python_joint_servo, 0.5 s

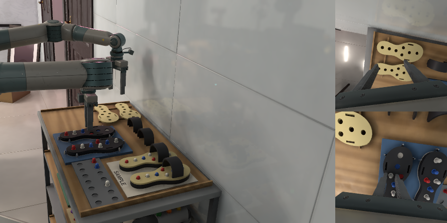R joints 96 24 -106 111 -89 75 -94, 534 -60 58, 0 0 -100, -1 -100 0, 28. L joints 97 24 -98 68 -82 87 -118, 746 181 135, 0 0 -100, 32 -95 0, 90. Torso joints 653. Base. Camera 173 -1457 726, 44 81 -38, 89 -45 7
right.servo_j([1.678, 0.416, -1.847, 1.929, -1.560, 1.317, -1.632])
right.gripper.move(0.028)
left.servo_j([1.686, 0.425, -1.717, 1.187, -1.439, 1.513, -2.064])
left.gripper.move(0.090)
torso.move(0.653)
base.move(0.000, 0.000, 0.000)

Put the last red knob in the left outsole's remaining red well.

right.servo_j([1.729, 0.646, -1.868, 2.078, -1.558, 1.332, -1.719])
